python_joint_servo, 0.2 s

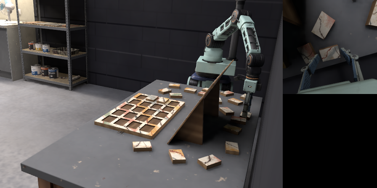R joints -28 54 -9 74 9 52 -61, 589 235 36, 0 -1 -100, -98 19 0, 87. Torso joints 368. Base. Camera 2089 94 599, -90 -27 -33, -30 95 4
arm.servo_j([-0.491, 0.949, -0.153, 1.296, 0.152, 0.911, -1.068])
arm.gripper.move(0.087)
torso.move(0.368)
base.move(0.000, 0.000, 0.000)

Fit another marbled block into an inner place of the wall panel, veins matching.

arm.servo_j([-0.491, 0.960, -0.150, 1.301, 0.152, 0.894, -1.067])
